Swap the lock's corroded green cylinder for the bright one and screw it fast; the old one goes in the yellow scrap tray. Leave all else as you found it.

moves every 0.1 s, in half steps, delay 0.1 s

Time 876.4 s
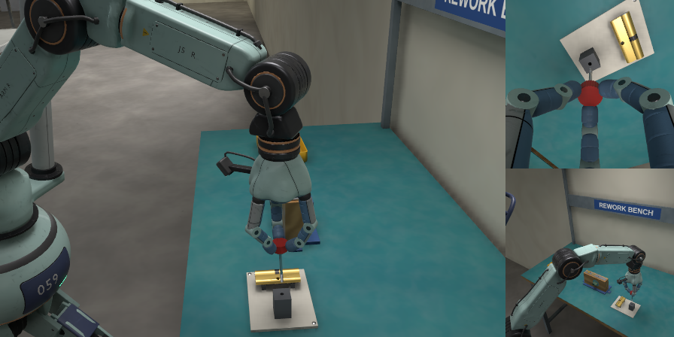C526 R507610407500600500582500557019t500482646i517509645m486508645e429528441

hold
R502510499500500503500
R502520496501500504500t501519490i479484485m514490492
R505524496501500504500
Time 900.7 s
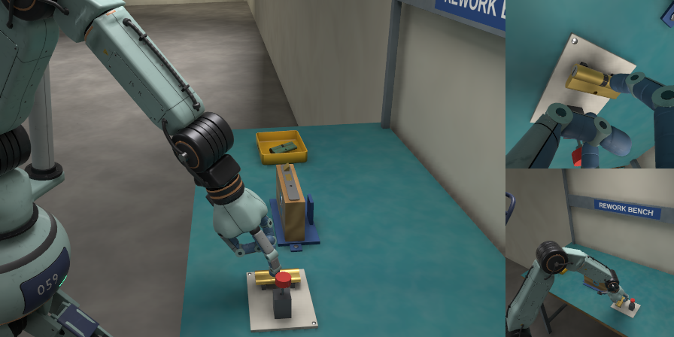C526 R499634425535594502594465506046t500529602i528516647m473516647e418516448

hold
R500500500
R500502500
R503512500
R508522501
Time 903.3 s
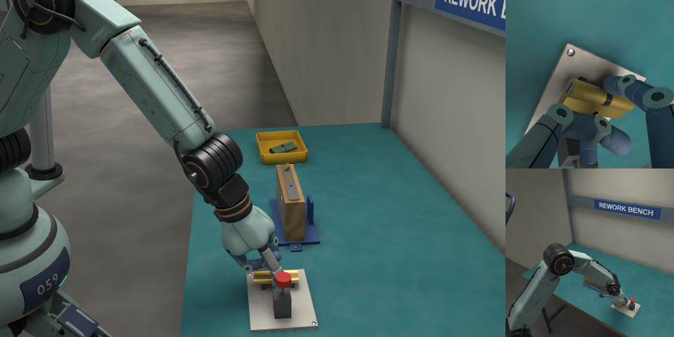C526 R502642425534594502594466505035t500529602i522511647m479510647e424521446

R500484500
R500466500
R500446500
R500432500500502500500
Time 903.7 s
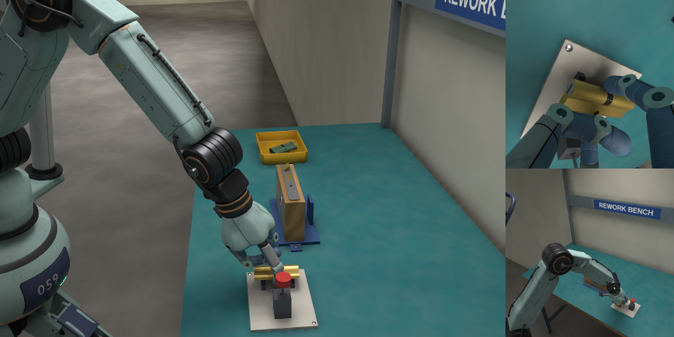C526 R502639425534594502594466505036t500528602i522512647m479511647e422520447

R498426501
R498424501500502500500
R498426504500502500500
R497426510500502500500
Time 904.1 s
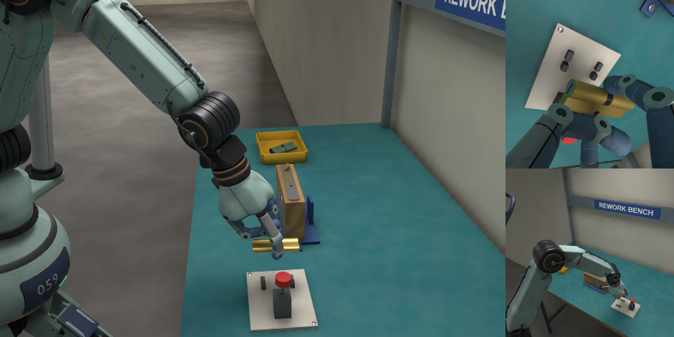C526 R502623426534594502594466504036t500529602i522512647m479511647e414514450

R492434532500502500500
R485448559500504500500
R476470584
R473488596500502500500
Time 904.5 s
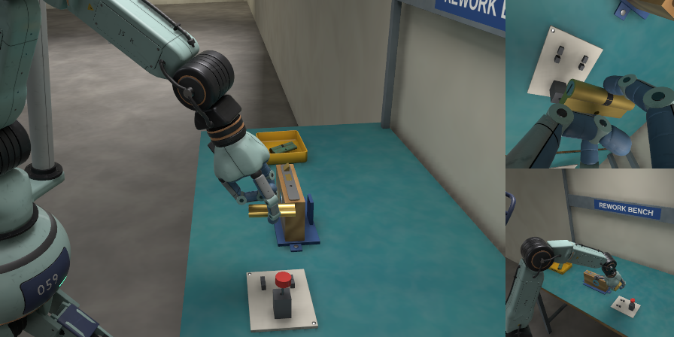C526 R500609435534594501594466502036t500529602i522512647m479511647e404507457

R474498601500502500500
R473500603500504500500
R472500602
R471502600503502500500
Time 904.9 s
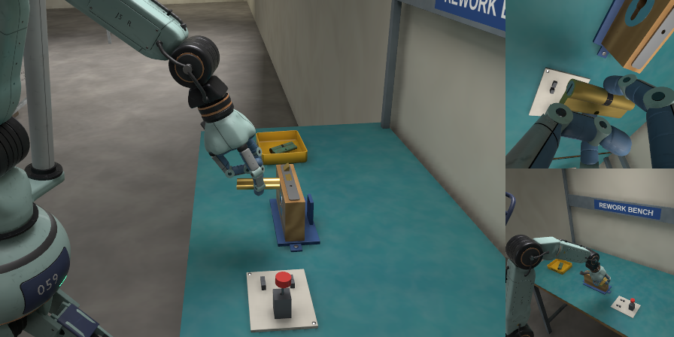C526 R494608454534594499594466500036t500529602i522512647m479511647e398504461

R473512596503502500500
R478526583503504500500
R490548553
R497566522
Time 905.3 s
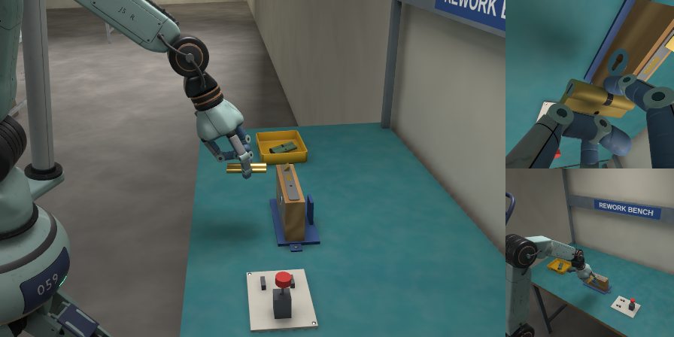C526 R489611475535594499594465498036t500529602i522512647m479511647e396503464

R502574506500502500500
R504574499
R511566501502502499500
R516554501
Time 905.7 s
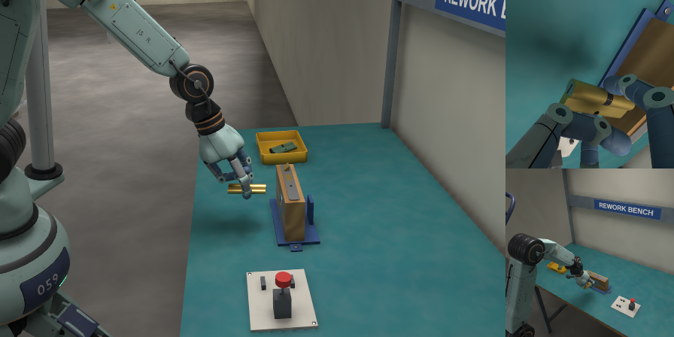C526 R489628477534594498594466497036t500528602i522512647m479511647e409509466

R523532500
R526510501
R516500501
hold
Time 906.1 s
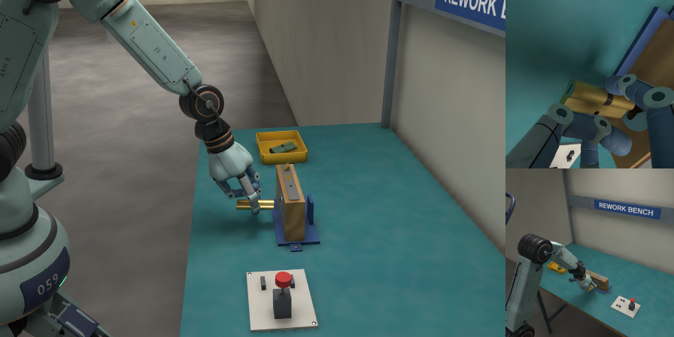C526 R494635478534594499594466496036t500529602i522512647m479511647e414512467

R500498500
hold
hold
R503498500502500499500
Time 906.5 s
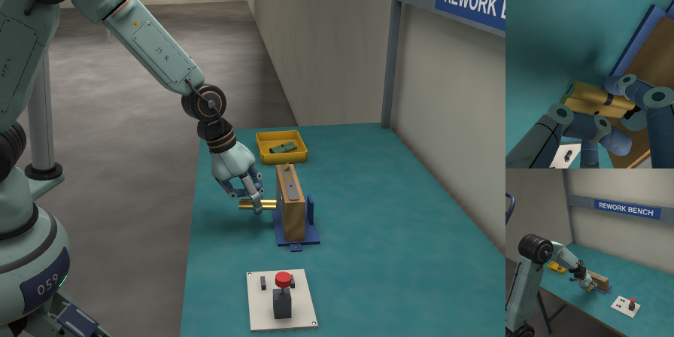C526 R494634478535594499594465496036t500528602i522512647m479511647e414512467

R506496498503498498500
R506498498
R506498498502498499500
R507498500502498499500
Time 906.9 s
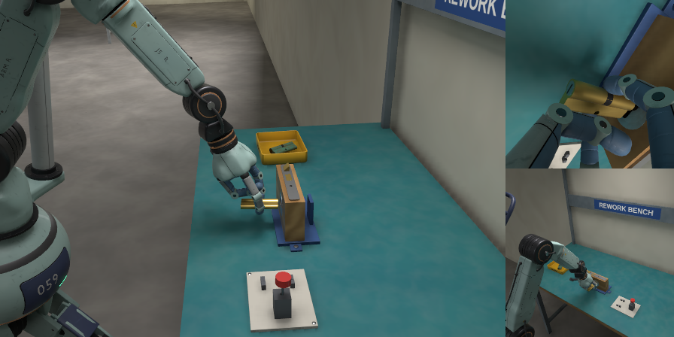C526 R495634478535594501593465497036t500529602i522512647m479511647e414512467

R507498500
R506500501
R504500502
R502498503
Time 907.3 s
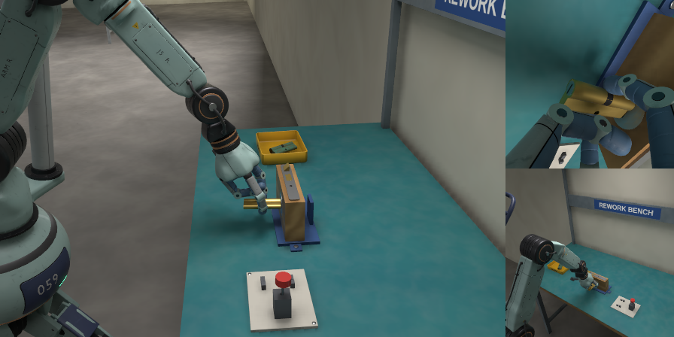C526 R497634478536593501593464497036t500529602i522512647m479511647e415512466

R502498503
R504498502
R506498501
hold
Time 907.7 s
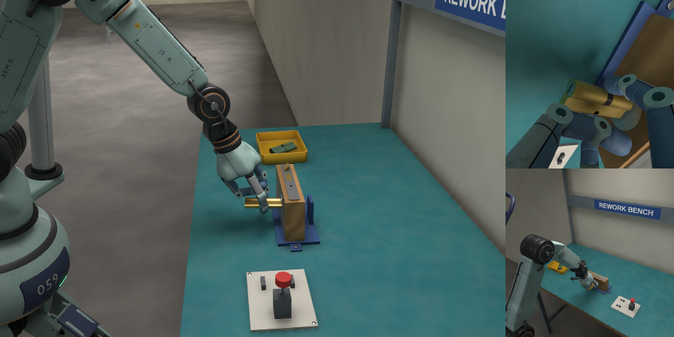C526 R498634478536593501593464497036t500529602i522512647m479511647e416513467

hold
hold
R503500498500494500500
R508500494500488500500
R511498491500486500500
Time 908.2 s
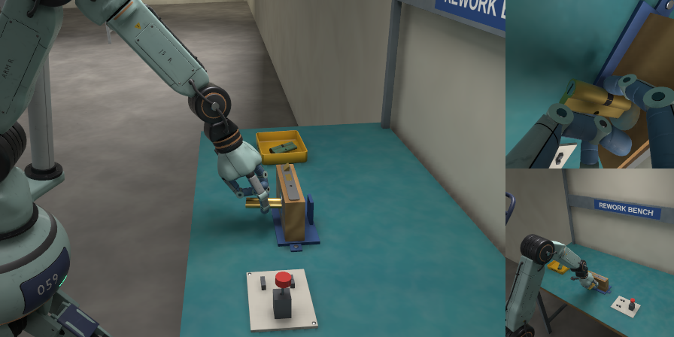C526 R498634478536593502593464499036t500529602i522512647m479511647e416513466

R511498494500486500500
R510500497
R510500500
R508500501
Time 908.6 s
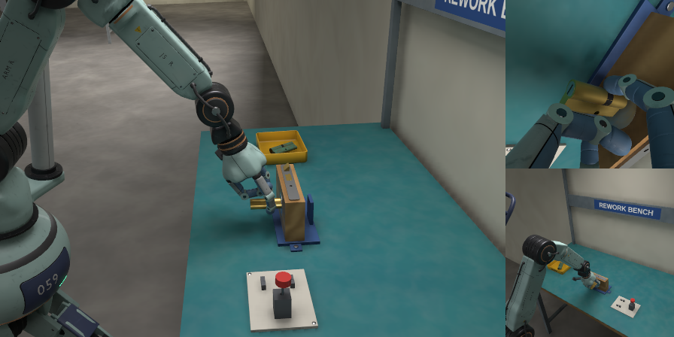C526 R501634477535593505593464507036t500528602i522512647m479511647e418514466

R508498501
hold
hold
hold
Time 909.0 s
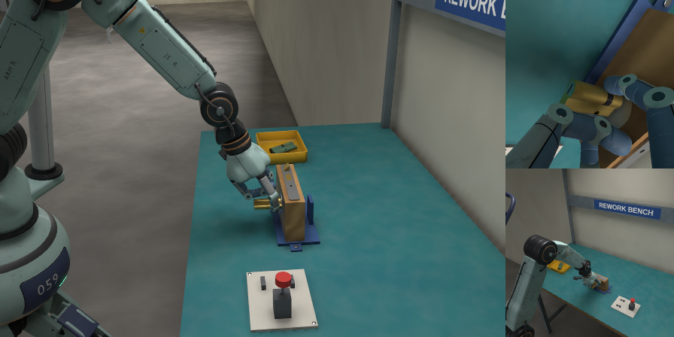C526 R502634477535593505593465507036t500529602i522512647m479511647e418514466

hold
Ri505503500m495503500
Rm496502499
R500500500i504502499m496502499
